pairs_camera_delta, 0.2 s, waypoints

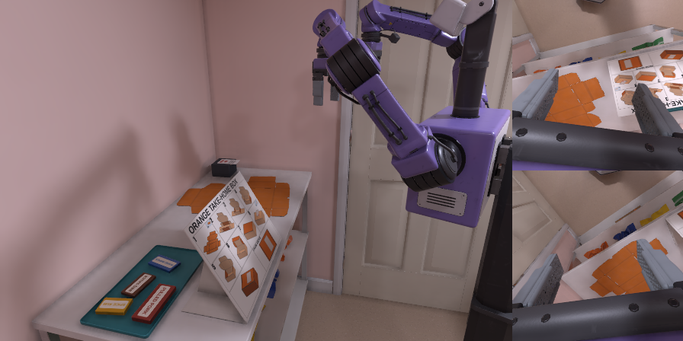R 406 -334 1195, 4 94 34, -65 29 -71, 94. L 221 -223 1033, 4 94 34, -65 29 -71, 94. Base. Camera 671, -4 -94 -34

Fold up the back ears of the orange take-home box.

R: position x=+0 y=+0 z=+0 | L: position x=+0 y=+0 z=+0 | base forward=+4 left=+0 turn_left=-0.3
